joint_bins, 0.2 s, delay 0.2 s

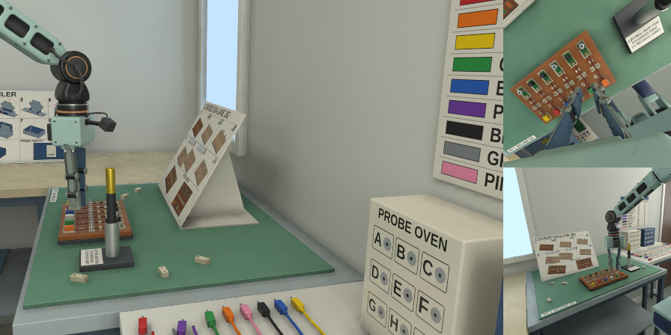R joints 17 4 36 121 -3 55 -141, 379 108 87, 1 0 -100, -32 -95 0, 24. Torso joints 256. Base. Camera 396 -974 374, 33 92 -20, 94 -33 3

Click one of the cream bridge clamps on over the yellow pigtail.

96 152 119 98 117 137 222 44 128 128 128 128
